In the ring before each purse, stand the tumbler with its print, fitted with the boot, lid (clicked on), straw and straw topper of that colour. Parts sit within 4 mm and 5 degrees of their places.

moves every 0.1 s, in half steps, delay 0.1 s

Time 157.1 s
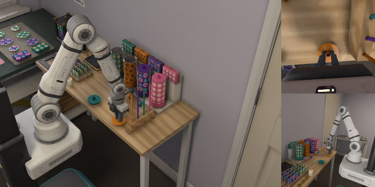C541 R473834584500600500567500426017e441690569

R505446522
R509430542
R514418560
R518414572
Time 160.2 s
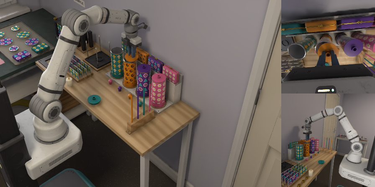C541 R489786658500600500567500426017e433694591

R492520510
R496522502
R498520500
R500516500
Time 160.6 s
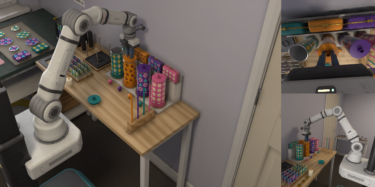C541 R487790660500600500567500426017e433695593

R500518500
hold
hold
R500526498
R498536498
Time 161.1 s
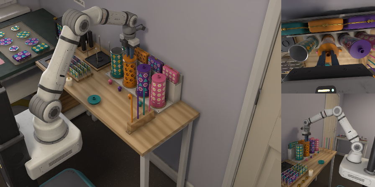C541 R488790660500600500567500426017e433696594

R498544498
R498552498
R500554500
hold
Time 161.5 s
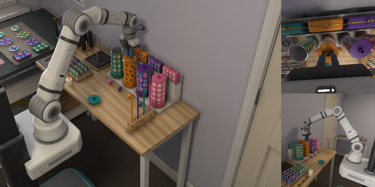C541 R487790660500600500567500426017e433696594

hold
R498550498
hold
R498552498
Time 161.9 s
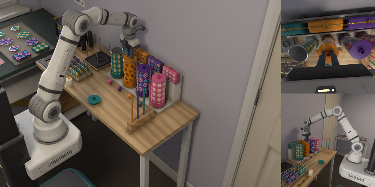C541 R488790660500600501567501426017e433696594

hold
hold
R498556498
R502504504500500500500
hold
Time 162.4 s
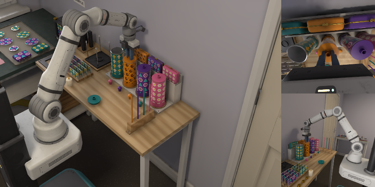C541 R487792660500600501567500426018e434696594

hold
hold
hold
R500504500500500500513
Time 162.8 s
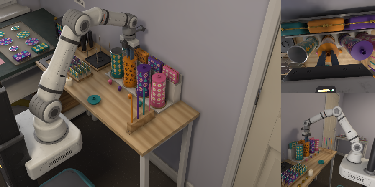C541 R488792661500600500567500426017e433696594

hold
hold
hold
hold
